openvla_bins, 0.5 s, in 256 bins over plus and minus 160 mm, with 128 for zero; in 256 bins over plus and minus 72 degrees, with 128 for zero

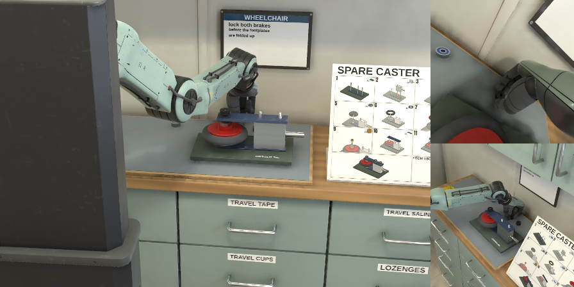R 64 -54 2079, 0 90 43, 13 -43 89, 19, tips 19 36 149, 31 74 150, 8 75 150, -13 52 68. Base. Camera 1788, 0 -90 -43

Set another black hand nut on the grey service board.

128 128 128 128 128 128 54 128 121 129 129 133 129 128 132 129 128 128 128 128 128 128
